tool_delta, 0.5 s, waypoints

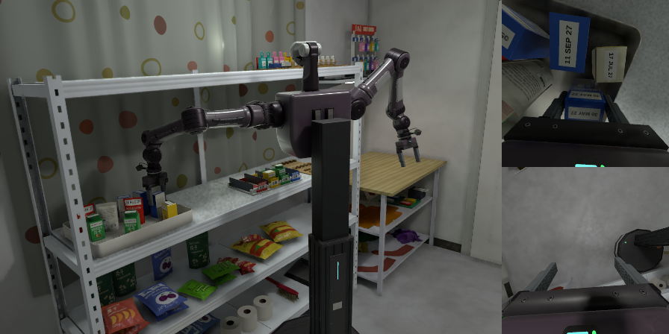R 799 505 1864, 19 95 -23, -85 4 -53, 110. L -447 553 1587, 0 100 0, 55 0 83, 67. Base. Camera 633, -1 26 97, 100 5 0

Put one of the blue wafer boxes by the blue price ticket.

R501499501 L499500501500501500497 B500500500
